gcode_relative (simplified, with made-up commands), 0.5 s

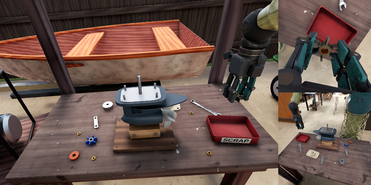R 750 -560 208, 0 1 -100, 33 -94 -1, 41. Base. Camera 236 -331 553, 80 20 -56, 20 -98 -7

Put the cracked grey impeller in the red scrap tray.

G91 G1 X4.7 Y-25.7 Z-108.4 A0.0 B0.0 C-5.3 S31.5
